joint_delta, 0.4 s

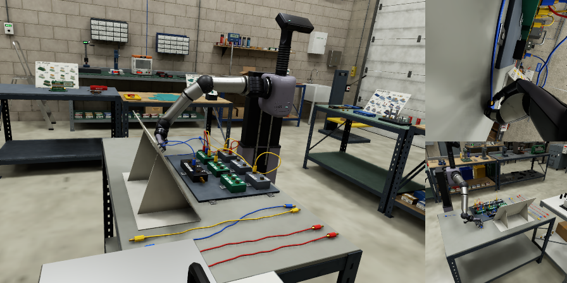R joints 117 75 -47 65 -77 66 -20, 219 -691 11, 35 -66 -67, 88 47 0, 5, tips 13 27 104, 13 53 105, 5 37 62, -8 34 56. Torso joints 828. Base. Camera 1552 -763 503, -92 25 -29, 24 97 8

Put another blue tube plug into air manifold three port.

R500500500500500500500495t501506498i501494499m500500499r500500499 B500500500
